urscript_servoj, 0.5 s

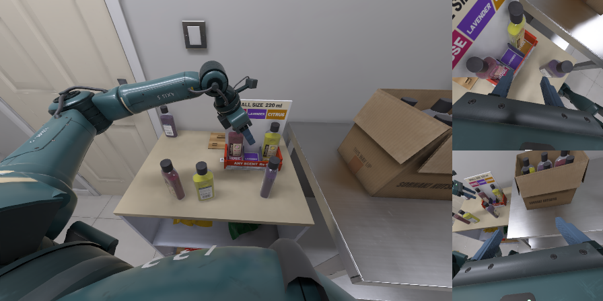R joints 97 132 -53 115 -44 83 -26, 225 -468 410, 74 34 -59, 40 -92 -3, 110. L joints 87 44 -77 107 -95 72 11, 503 101 213, 30 -38 -87, -78 -63 0, 56. Torso joints 373. Base. Head 20 42. Camera 108 28 507, 69 25 -67, 34 -94 0
servoj([1.6923, 2.3050, -0.9286, 2.0116, -0.7748, 1.4485, -0.4482]) # right
rq_move(0) # right
servoj([1.5114, 0.7718, -1.3447, 1.8632, -1.6545, 1.2612, 0.1986]) # left
rq_move(125) # left
set_torso([0.373])
set_base([0.000, 0.000, 0.0000])
set_head([0.3478, 0.7408])

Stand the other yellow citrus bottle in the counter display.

servoj([1.4753, 0.8728, -1.2919, 1.8836, -1.4447, 1.3234, -0.2545]) # left
set_base([0.000, 0.000, -0.0003])
